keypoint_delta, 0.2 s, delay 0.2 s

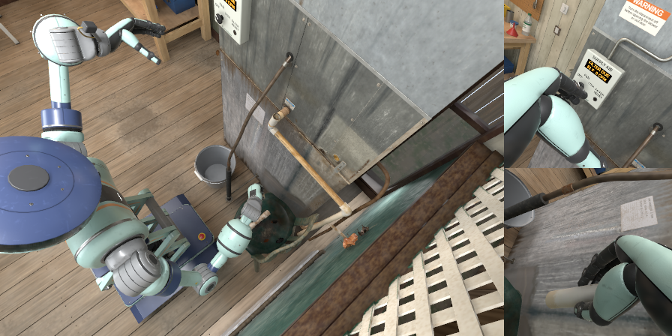R 136 1229 378, 53 83 17, -29 -1 96, 19, tips 16 29 124, 24 62 126, 6 63 125, -10 43 56. L -219 577 609, 86 51 3, 3 1 -100, 96, tips 15 12 123, 21 -106 124, 4 -106 125, -13 -107 122. Camera 1973, 7 92 39, 100 -7 0

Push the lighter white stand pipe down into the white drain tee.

R485410525498495537504493507t501516496i499491498m500493497r500500500 L500500500500499500500499500
